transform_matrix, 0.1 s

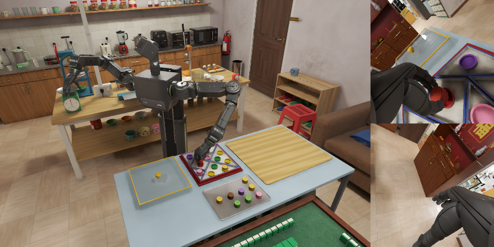R 359 -440 400, 0 0 -100, 100 0 0, 81, tips 13 -10 103, 18 89 104, 3 90 105, -11 90 102, -24 88 86. L 282 416 59, 0 0 -100, -73 68 0, 24, tips 13 -18 104, 20 -56 105, 5 -54 106, -8 -35 50, -18 -34 45. Base. Camera 1255 842 934, -76 -40 -50, -45 89 -4
right matrix: -0.002 1.000 -0.002 0.359 1.000 0.002 0.001 -0.440 0.001 -0.002 -1.000 0.400; gripper: 0.081; thumb: 0.013 -0.010 0.103; index: 0.018 0.089 0.104; middle: 0.003 0.090 0.105; ring: -0.011 0.090 0.102; little: -0.024 0.088 0.086
left matrix: -0.680 -0.733 0.002 0.282 -0.733 0.680 -0.002 0.416 0.000 -0.003 -1.000 0.059; gripper: 0.024; thumb: 0.013 -0.018 0.104; index: 0.020 -0.056 0.105; middle: 0.005 -0.054 0.106; ring: -0.008 -0.035 0.050; little: -0.018 -0.034 0.045
base: 0.000 0.000 0.000

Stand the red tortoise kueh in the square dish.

left matrix: -0.679 -0.734 0.002 0.282 -0.734 0.679 -0.004 0.415 0.001 -0.004 -1.000 0.057; gripper: 0.010; thumb: 0.014 -0.024 0.103; index: 0.019 -0.054 0.105; middle: 0.005 -0.051 0.105; little: -0.017 -0.034 0.046
